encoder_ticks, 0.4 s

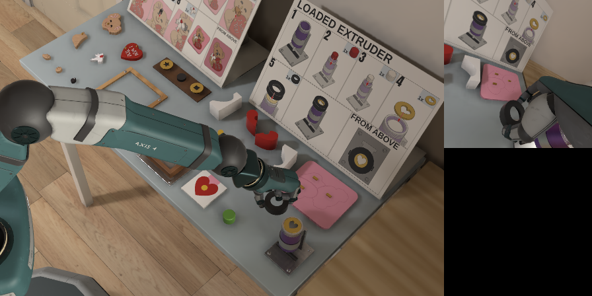R joints 8 29 96 18 0, 678 -66 79, 0 0 -100, 99 -13 0, 29, tips 15 16 124, 15 77 125, 6 44 68. Torso joints 476. Base. Camera 382 -665 1140, 17 58 -80, 96 -27 1
2134,2374,3143,2254,2050,29,15,16,124,15,77,125,6,44,68,476,0,0,2048

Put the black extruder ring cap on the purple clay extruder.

2182,2323,3064,2383,2048,15,15,33,121,17,62,122,6,44,64,476,0,0,2048
